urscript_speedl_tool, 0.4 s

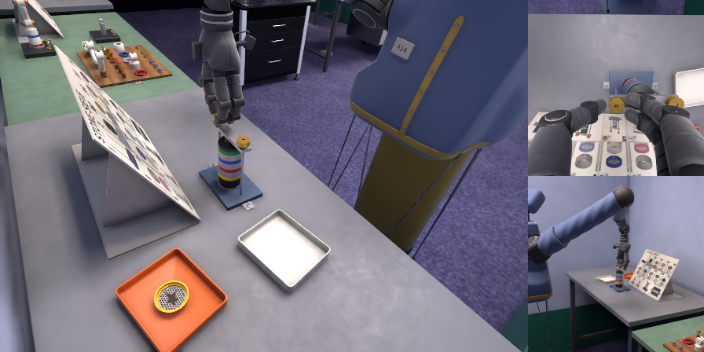R -73 343 617, 1 100 0, 52 0 -85, 30, tips 0 -27 177, 15 25 178, -15 26 178. Base. Camera 1347, 5 65 76, 100 -8 0

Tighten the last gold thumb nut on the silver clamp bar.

speedl(in_tool([-0.003, 0.000, 0.001, 0.01, 0.01, -1.78]), a=5)
rq_move(205)
set_thumb([0.000, 0.000, 0.000])
set_index([0.000, 0.000, 0.000])
set_middle([0.000, 0.000, 0.000])
set_base([0.000, 0.000, 0.000])
